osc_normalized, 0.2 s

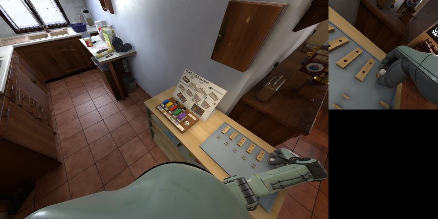R 527 -575 863, 0 1 -100, 88 -47 0, 31, tips 19 31 149, 31 81 150, 8 81 150, -14 49 80. Base. Camera 104 24 1614, 62 21 -76, 32 -95 0

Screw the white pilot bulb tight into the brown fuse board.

[-0.003, -0.002, -0.007, 0.000, 0.000, 0.000, 0.46, 0.000, 0.000, 0.000, 0.000, 0.000, 0.000, 0.000, 0.000, 0.000, 0.000, 0.000, 0.000, 0.000, 0.000, 0.000]
